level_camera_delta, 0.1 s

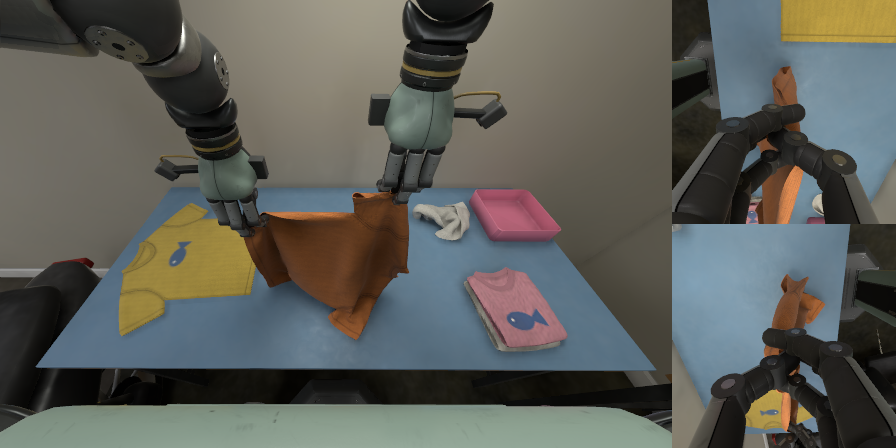R 95 226 275, -1 100 1, 0 1 -100, 0, tips 0 5 139, 23 -8 140, 0 17 150, -23 -9 140. L -154 304 273, -1 100 1, 0 -1 100, 0, tips 0 -5 140, 23 8 140, 0 -17 150, -23 7 141. Base. Head 0 49. Camera 602, 0 75 66, 100 0 0

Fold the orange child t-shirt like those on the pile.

R501511528502500500500t500513490i500500500m500473489r500500500 L500510527503500500500t500486490i500499500m500527489r500501499 B500500500 E501500
